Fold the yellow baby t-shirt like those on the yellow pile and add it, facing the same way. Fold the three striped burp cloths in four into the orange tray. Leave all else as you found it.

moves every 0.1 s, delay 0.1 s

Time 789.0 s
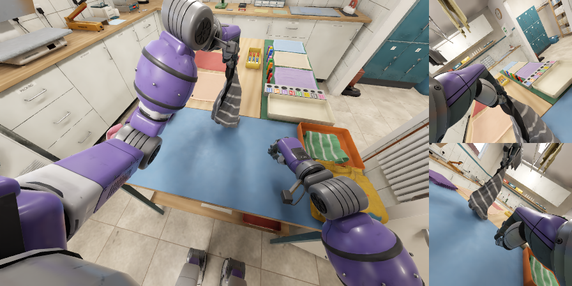C553 R549605316493588547488453587000t514543624i522551625m504550625r487551622e582598206 L513554366520591537457542420000t516460625i522446627m504449625r487453622e451575302

L505501487499493501500e504499501
L506501486499492500500e503498502
L507501485499492500500e500496503
L507501485499493500500e502495503
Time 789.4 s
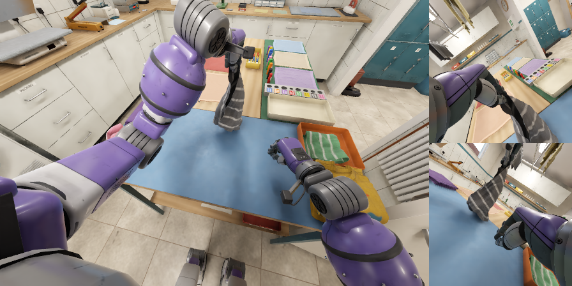C553 R549605316493588547488453587000t514543624i522551625m504550625r487551622e582598206 L515554360515591538467541415000t516460625i522446627m504449625r487453622e451574303

L507503485499493500500e503496503
L508505484499493501500e503495503
L507505485499493501500e505496502
L507506485499493500500e505496502
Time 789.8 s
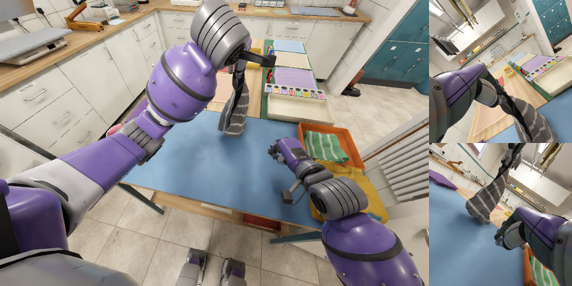C553 R549605316493588547488453587000t514543624i522551625m504550625r487551622e582598206 L518556353511592538475540412000t515460625i522446627m504449625r487453622e453573304

L507509485498493500500e503496503
L506509487499493501500e505497502
L505510489499492501500e509501499
L504511490499493500500
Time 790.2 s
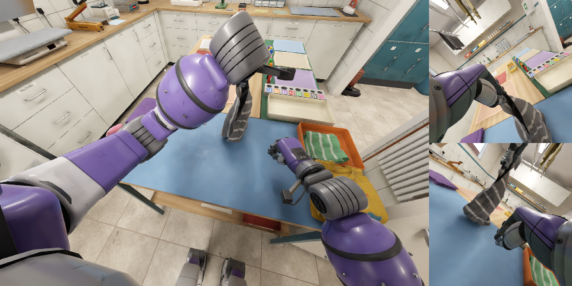C553 R549605316493588547488453587000t514543624i522551625m504550625r487551622e582598206 L521560348506592538485538409000t515460625i522447627m504449625r487453622e455572304

L503511492499495500500
L502512494
L502511496
L501510497
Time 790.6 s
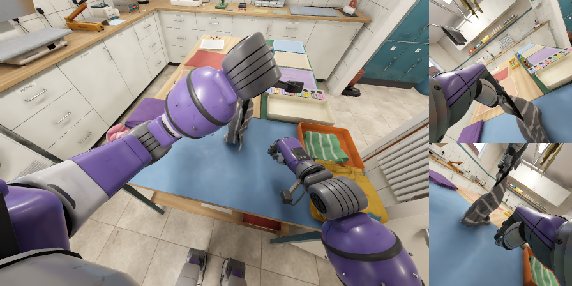C553 R549605316493588547488453587000t514543624i522551625m504550625r487551622e582598206 L522565345505593537489537408000t515460625i522447627m504449625r487453622e457575302

L500506498
L500502499
hold
hold
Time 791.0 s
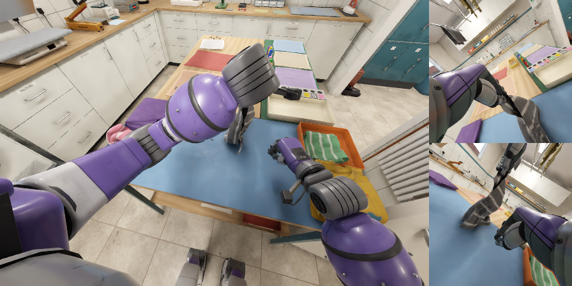C553 R549605316493588547488453587000t514543624i522551625m504550625r487551622e582598206 L522566344505593537489538408000t515460625i522447627m504449625r487453622e456576302

hold
hold
hold
hold
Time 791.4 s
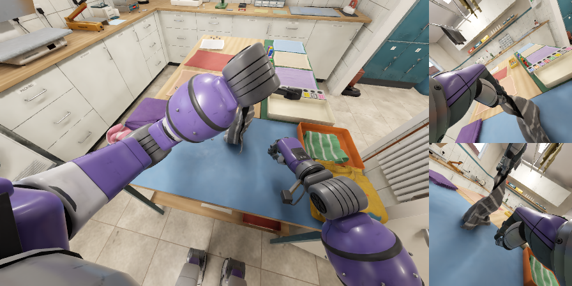C553 R549605316493588547488453587000t514543624i522551625m504550625r487551622e582598206 L522566344505593537489537408000t515460625i522447627m504449625r487453622e456576302

hold
hold
hold
hold
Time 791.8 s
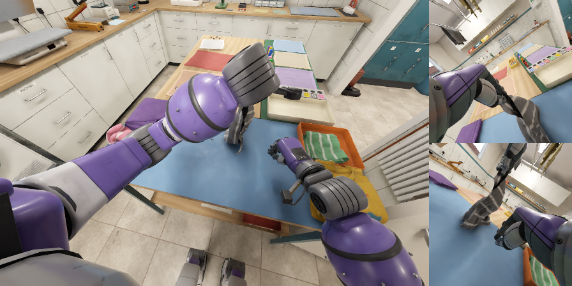C553 R549605316493588547488453587000t514543624i522551625m504550625r487551622e582598206 L522566344505593537489537408000t515460625i522447627m504449625r487453622e457576302

L495501502500502500500
Rt501499500i500503501m500503501r500504500 L490501504500504500500
Rt500489500i501512501m500512501r500508499 L486501504500504500500
Rt500483500i500516500m499519502r500516500 L485502505499504500500
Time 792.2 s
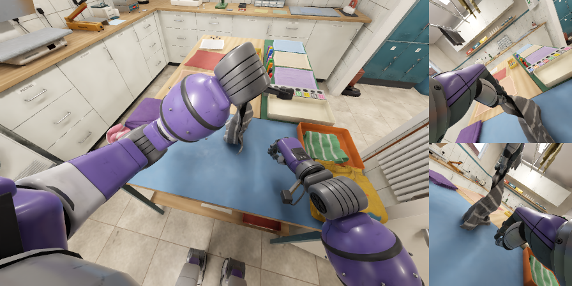C553 R549605316493588547488453587000t514540624i522555626m504554626r487555622e582598206 L519566346506593537485537408000t515460625i522447627m504449625r487453622e452576301

Rt500484500i499516500m501513499 L484503506499505500500
Ri499508499m501507499r500510500 L484503505499504500500
Re517492504 L488502503500502500500
Rt501500500e532482508
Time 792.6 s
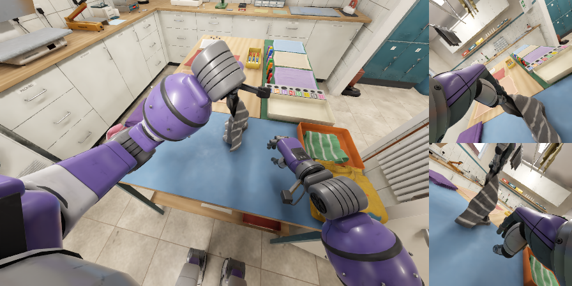C553 R549605316493588547488453587028t514525624i522569625m504567625r487568622e582598206 L513567347508593535480536409000t515460625i522447627m504449625r487453622e446577300

Re538477511
Re535475512
Re532475514
Re528474515
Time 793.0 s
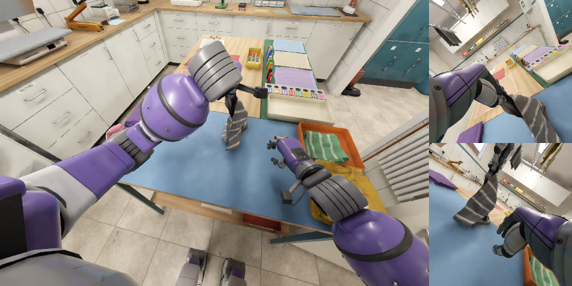C553 R549605316493588547488453587028t515526624i522569625m504568625r487569621e599587212 L512567347508593536480537409000t515460625i522447627m504449625r487453622e444578300

Re526474515
R500500500e524473516
R498501500499502500500e512486514 L496502502500501500500
R494499499500508500500e494507510 L489503504500503500500
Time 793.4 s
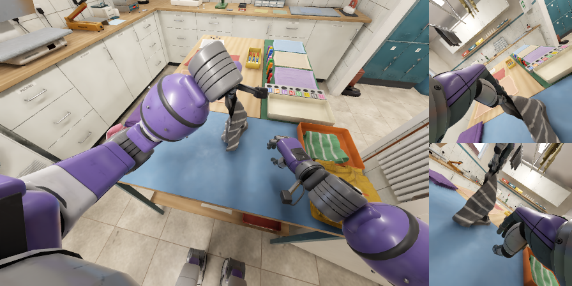C553 R549605316494588547488453587028t515526624i522569625m504568625r487569621e607579217 L512567347508593536480537409000t515460625i522447627m504449625r487453622e444578300

R489499498500513500500 L482505506499504500500
R487499498500515500500 L480506507499504500500e474499495
R486498499500516499500 L480507507499505500500
R485499499501516499500 L481508507500505500500
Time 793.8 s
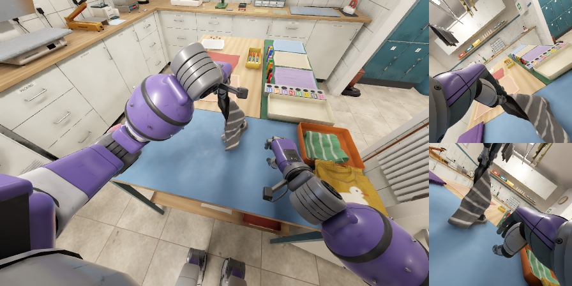C553 R545604315502588547505453588028t515526624i522569625m504568625r487569621e601586220 L505570350510593534475536410000t515460625i522447627m504449625r487453622e436578298

R484499499501516499500 L482509507500504500500
R483500500500515499500 L483509506499504500500
R483500501500515500500 L484508506499504500500
R482500501500516500500e457518515 L485509505500504500500
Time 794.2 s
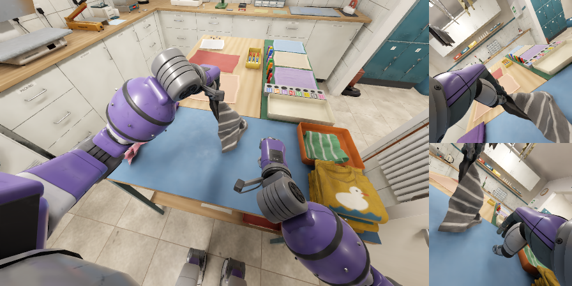C553 R538604315515588546527452584028t515526624i522569625m504568625r487569621e578601226 L497574353512594533468535412000t515460625i522447627m504449625r487453622e424578293

R482501502500516500500 L487508505500504500500
R482502503501515499500 L489507504
R482502503501515499500 L492506503
R483503504500515500500
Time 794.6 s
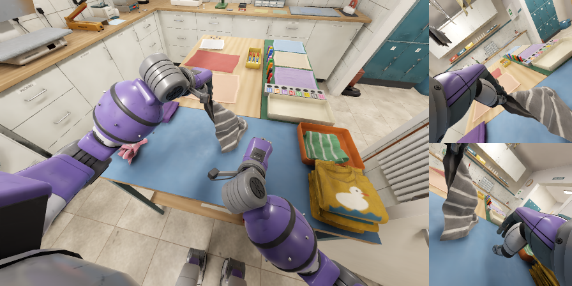C553 R531605316526587542545451575028t515526624i522569625m504568625r487569621e560606232 L492577354513594532465535413000t515460625i522447627m504449625r487453622e418578290

R484503505500515500500
R485503505500515500500 L500500500
R485503505500515500500e470496518
R487504506500515499500e478493523
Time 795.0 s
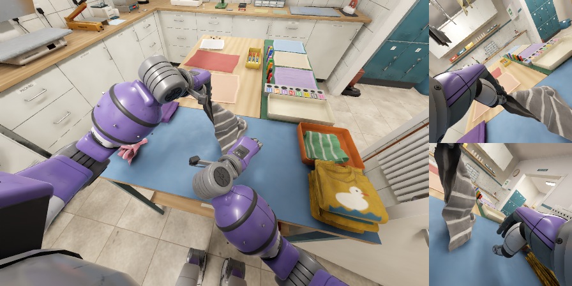C553 R524606317534587535560451563028t515526624i522569625m504568625r487569621e545606238 L492577354513594532465535413000t515460625i522447627m504449625r487453622e418578290

R488504506501515499500e481491526
R490503505501515500500e480492521
R493502504500512500500
hold
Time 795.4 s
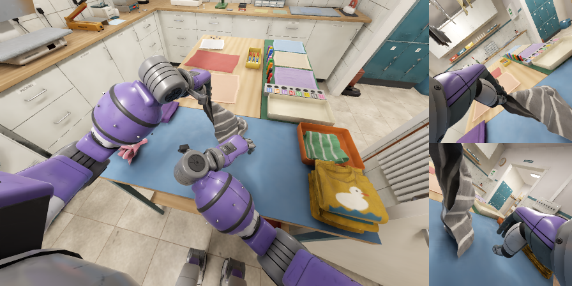C553 R520607319542586528572450548028t515526624i522569625m504568625r487569621e536602246 L492577354513594532465535413000t515460625i522447627m504449625r487453622e418578289

R500500500500502500500
hold
R500500500
R497501502500499500500t500494500i499505500m500506500r500506500
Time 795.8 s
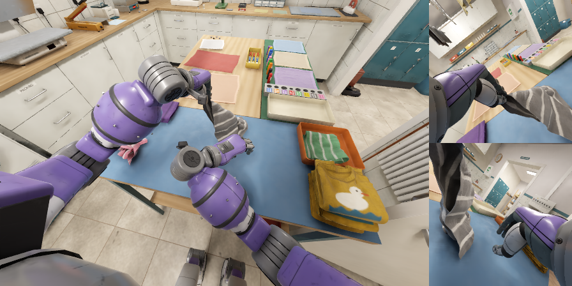C553 R520607319542586527573450547028t515526624i522569625m504568625r487569621e535602247 L492577354513594532465535413000t515460625i522447627m504449625r487453622e418578290

R492503504501499499500
R488503506502499498500m500505500e495496507
R487504506502499497500i500502500e495495509
R488505506502499497500e494495508
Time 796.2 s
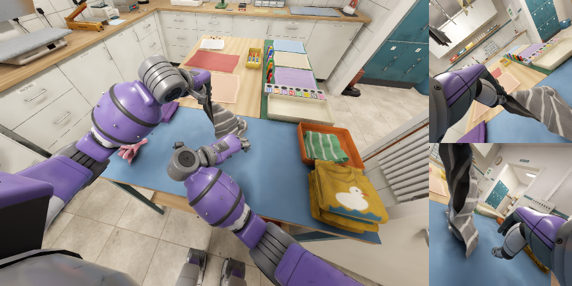C553 R517608321544585529571447547038t515520624i521574625m504574625r487575621e534601248 L492577354513594532465535413000t515460625i522447627m504449625r487453622e418578290

R488505507502499497500e494495508
R488505507502499497500e494495508
R488507507501499498500e494495508
R488507507501499498500e494495509
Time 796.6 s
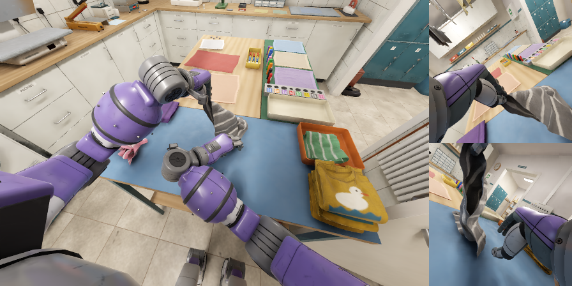C553 R511611324548582532568442546039t515520624i521574625m504574625r487575621e531598252 L492577355513594532465535413000t515460625i522447627m504449625r487453622e418578290

R490508507502499498500e495495509
R491509507502499497500e495495508
R491510507502499497500e494494507
R493511507502499498500e495494507
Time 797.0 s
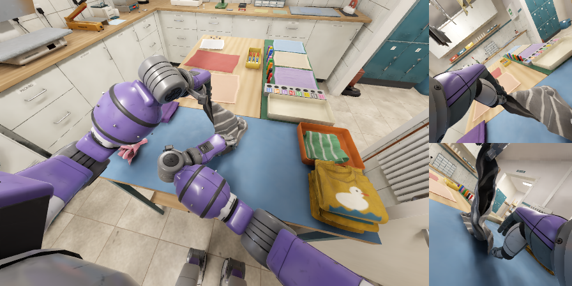C553 R507614327550579535565439545039t515520624i521574625m504574625r487575621e529597255 L492577354513594532465535413000t515460625i522447627m504449625r487453622e418578290

R496511507e498494508
R498511506e500495509
R503506505500500500500e504497508
R506503505e507498506
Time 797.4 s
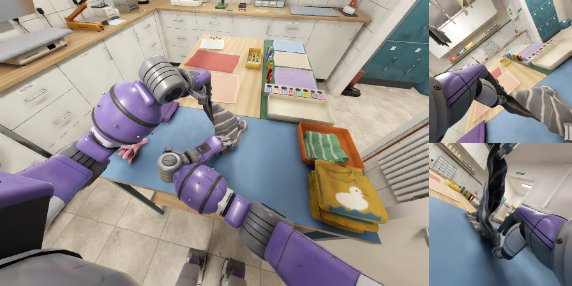C553 R506618330551578536564437545039t515520624i521574625m504574625r487575621e528594259 L492577354513594532465535413000t515460625i522447627m504449625r487453622e418578289

R507501505e508498506
R507501505e508498506
R507502505e508498506
R506501504e506498505
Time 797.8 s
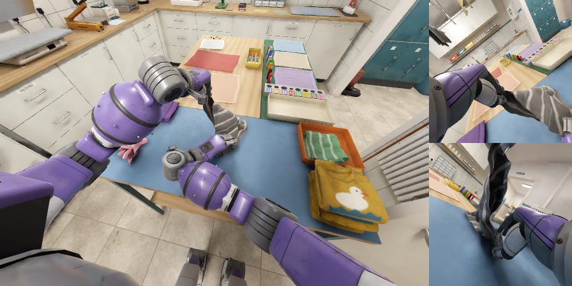C553 R509619332551578536564437545039t515520624i521574625m504574625r487575621e530593261 L492577354513594532465535413000t515460625i522447627m504449625r487453622e418578290

hold
Rt500499501
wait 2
Rt500498500
R501501501t500504500i500496500m500495500r500495500
R501502501t500505500
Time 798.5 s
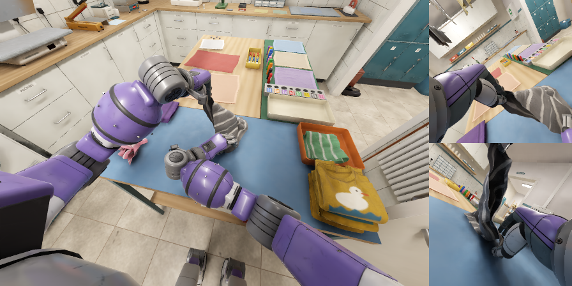C553 R510619333551578536564437545039t515520624i521574625m504574625r487575621e532593263 L492577355513594532465535413000t515460625i522447627m504449625r487453622e418578290

R502503501i500496500m500495500r500495500
Rt500504500i500496500m500495500r500495500
R501502501t500504500i500496500m500495500r500495500
R501503501t500504500i500496500m500495500r500495500e503498504
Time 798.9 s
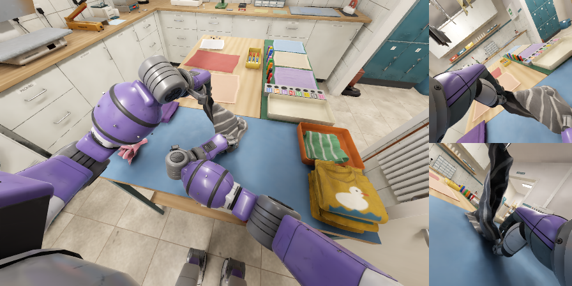C553 R511620333551578536564437545027t515526624i521569625m504567625r487568621e532593262 L492577355513594532465535413000t515460625i522447627m504449625r487453622e418578290

Rt500504500i500496500m500495500r500495500
R501502500t500503500i500496500m500495500r500495500
R500502500t500503500i500496500m500495500r500495500
R499503499t500504500i500496500m500495500r500495500
